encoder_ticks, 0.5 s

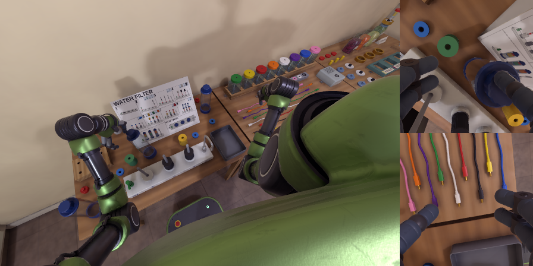R joints 49 11 119 17 -93 138, 400 -582 194, -5 -24 -97, -100 9 3, 61, tips 0 -39 145, 12 38 146, -12 38 146. L joints -4 14 120 24 -98 145, 548 148 223, 9 5 -99, 66 -75 3, 60, tips 0 40 145, 12 -38 146, -12 -38 146. Torso joints 661. Base. Camera 91 -32 830, 45 -23 -86, -45 -89 0
2607,2176,3398,2245,995,3613,61,0,-39,145,12,38,146,-12,38,146,2001,2212,3416,2327,928,3702,60,0,40,145,12,-38,146,-12,-38,146,661,0,0,2048

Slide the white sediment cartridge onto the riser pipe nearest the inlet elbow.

2608,2176,3400,2246,993,3612,61,0,-40,145,12,39,146,-12,39,146,2097,2349,3089,2384,1091,3574,61,0,40,146,12,-38,146,-12,-39,146,661,0,0,2048
